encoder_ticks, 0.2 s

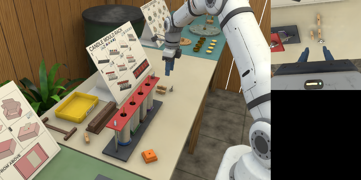R joints 44 47 78 0 55 -50, 523 -447 132, 0 0 -100, 10 -99 0, 49. Torso joints 545. Base. Camera 150 509 686, 42 -72 -55, -86 -51 1
2548,2588,2932,2047,2674,1481,49,545,0,0,2048

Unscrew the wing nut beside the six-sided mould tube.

2516,2528,2968,2048,2701,1513,49,545,0,0,2048
